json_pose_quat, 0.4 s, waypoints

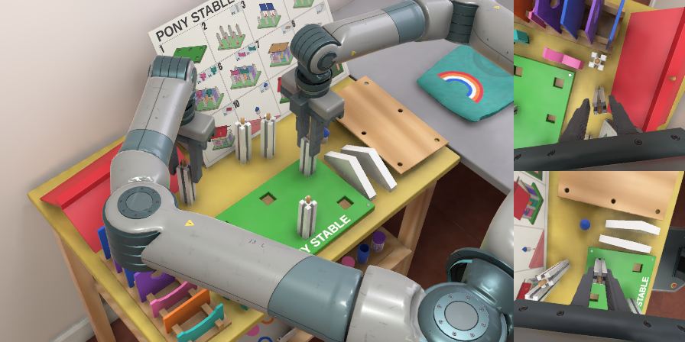R 575 -75 824, -1 -1 -100, -100 7 1, 24. L 706 147 818, 0 0 -100, 93 36 0, 41. Base. Camera -26 666 1908, 45 -44 -78, -70 -71 0
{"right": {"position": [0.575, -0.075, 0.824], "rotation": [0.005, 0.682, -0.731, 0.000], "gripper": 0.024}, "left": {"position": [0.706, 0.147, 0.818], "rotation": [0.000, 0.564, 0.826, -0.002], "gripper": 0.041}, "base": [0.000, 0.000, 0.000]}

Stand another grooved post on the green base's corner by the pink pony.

{"right": {"position": [0.574, -0.074, 0.820], "rotation": [0.005, 0.682, -0.731, -0.005], "gripper": 0.037}, "left": {"position": [0.706, 0.148, 0.817], "rotation": [0.002, 0.563, 0.826, 0.001], "gripper": 0.001}, "base": [0.000, 0.001, 0.000]}
